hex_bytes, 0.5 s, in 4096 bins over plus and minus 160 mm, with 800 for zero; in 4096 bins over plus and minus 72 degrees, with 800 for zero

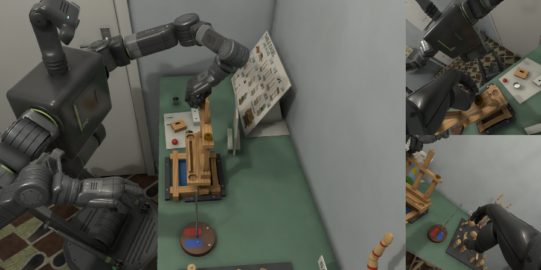R -185 711 473, 42 91 6, 90 -42 14, 46, tips 15 16 124, 24 77 125, 6 77 125, -10 40 66, -21 39 59. L -14 728 884, 1 100 0, 100 -1 4, 0, tips 11 -48 118, 23 -56 124, 6 -59 125, -10 -42 59, -21 -41 54. Base. Camera 1021, 0 71 71, 100 0 0

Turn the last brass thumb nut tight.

8048007FE8008008008618008008008008008008008008008008008008008008008047FF7FF8008008008ED8358FA8118017BA8098027BB80880280C83E7FB807821800800800
